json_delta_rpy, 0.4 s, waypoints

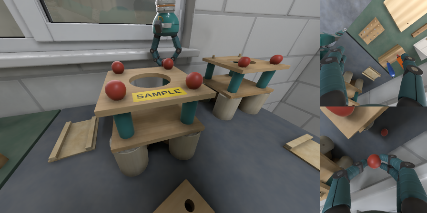R 491 -388 213, 4 -9 -99, 86 51 -1, 26, tips 0 -22 145, 12 21 146, -12 21 146. L 429 332 294, 0 0 -100, 94 34 0, 126, tips 0 75 146, 12 -74 147, -12 -74 147. Base. Head -43 34. Camera 172 -60 306, 60 -56 -57, -68 -73 0

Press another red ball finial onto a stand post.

{"right": {"position": {"x": -63.7, "y": -127.6, "z": 37.5}, "rotation": {"roll": -0.5, "pitch": -0.7, "yaw": -0.9}, "grip": 0.09, "thumb": {"thumb_x": 0.0, "thumb_y": 7.8, "thumb_z": -2.7}, "index": {"index_x": 0.0, "index_y": -6.0, "index_z": -2.0}, "middle": {"middle_x": 0.0, "middle_y": -5.7, "middle_z": -2.0}}, "left": {"position": {"x": -0.1, "y": 0.0, "z": 0.2}, "thumb": {"thumb_x": 0.0, "thumb_y": 0.3, "thumb_z": 0.4}, "index": {"index_x": 0.0, "index_y": 0.8, "index_z": 0.1}, "middle": {"middle_x": 0.0, "middle_y": 0.1, "middle_z": 0.1}}, "head": {"pan": 0.1, "tilt": 0.0}}
